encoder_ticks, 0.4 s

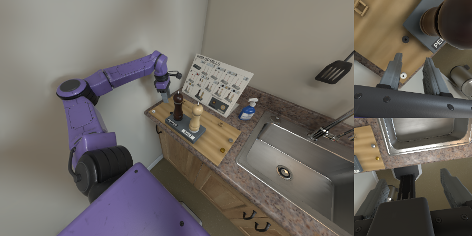R joints 142 0 18 26 59 -160 79, 552 -199 487, 0 0 -100, 0 -100 0, 94. L joints 137 79 47 96 70 106 -81, 480 452 161, 6 -12 -99, -88 -48 0, 38. Torso joints 804. Base. Head 41 49. Camera 109 52 603, 50 43 -75, 66 -75 0
3665,2046,2250,2340,2717,225,2952,94,3611,2951,2581,3139,2847,3258,1125,38,804,0,0,2048,2515,2602

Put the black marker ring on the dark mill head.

3667,2046,2251,2340,2721,219,2958,94,3459,2846,2546,3083,2892,3078,1102,38,803,0,0,2048,2515,2601
